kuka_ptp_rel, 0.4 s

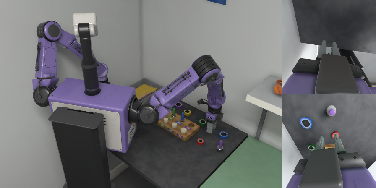R joints 163 41 -32 113 129 40 -93, 359 -508 106, 0 0 -100, -95 32 0, 34. L joints 153 8 32 129 -25 -43 39, 361 100 168, 0 0 -100, -48 -88 0, 20. Torso joints 770. Base. Camera -874 -492 1159, 79 24 -57, 28 -96 -2

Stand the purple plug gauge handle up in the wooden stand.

R: PTP_REL {A1 1.44, A2 1.91, A3 -7.48, A4 -3.17, A5 4.33, A6 -1.22, A7 -6.63}
L: PTP_REL {A1 0.02, A2 0.03, A3 0.01, A4 -0.02, A5 0.04, A6 -0.07, A7 -0.01}
